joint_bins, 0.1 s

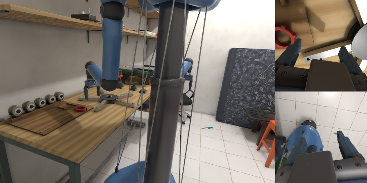R joints 69 -2 115 0 -113 -34, 199 -523 127, 0 0 -100, -57 -82 0, 76. L joints 1 -1 106 2 -105 16, 429 214 85, 1 -4 -100, 28 -96 4, 94. Torso joints 720. Base. Camera -716 575 483, 80 -53 -29, -54 -84 5

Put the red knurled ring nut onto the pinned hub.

128 128 128 128 128 128 206 142 124 131 126 128 105 255 128 128 128 128
